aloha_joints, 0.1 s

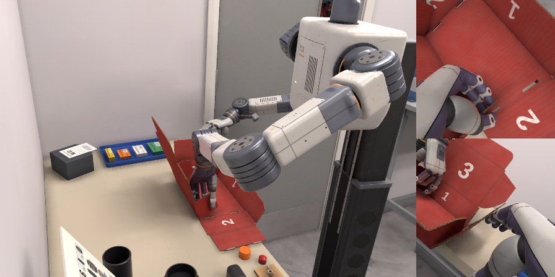R joints -42 25 27 109 109 -51 -81, 318 -337 86, 38 38 -84, 73 44 53, 95, tips 15 -8 124, 21 102 125, 4 102 125, -12 102 122, -28 102 104. L joints 62 15 -101 94 64 -67 3, 376 -12 42, -12 47 -87, -10 87 48, 4, tips 14 -34 125, 23 -54 120, 5 -51 123, -12 -103 122, -28 -104 102. Torso joints 791. Base. Camera 581 951 710, -17 -90 -41, -98 17 4
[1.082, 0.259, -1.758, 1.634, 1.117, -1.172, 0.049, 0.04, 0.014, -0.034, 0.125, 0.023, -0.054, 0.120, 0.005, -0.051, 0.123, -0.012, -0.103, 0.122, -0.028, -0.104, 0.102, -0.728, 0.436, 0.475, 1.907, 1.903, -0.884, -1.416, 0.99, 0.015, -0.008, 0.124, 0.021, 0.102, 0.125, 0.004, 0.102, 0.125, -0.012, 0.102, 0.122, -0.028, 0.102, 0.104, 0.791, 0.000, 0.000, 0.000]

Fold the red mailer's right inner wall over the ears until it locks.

[1.077, 0.229, -1.771, 1.565, 1.168, -1.203, -0.004, 0.00, 0.009, -0.058, 0.117, 0.021, -0.042, 0.115, 0.005, -0.045, 0.120, -0.013, -0.111, 0.120, -0.028, -0.104, 0.102, -0.757, 0.391, 0.444, 1.977, 1.880, -0.837, -1.368, 0.99, 0.015, -0.008, 0.124, 0.021, 0.101, 0.126, 0.004, 0.102, 0.125, -0.012, 0.103, 0.122, -0.028, 0.102, 0.104, 0.790, 0.000, 0.000, 0.000]
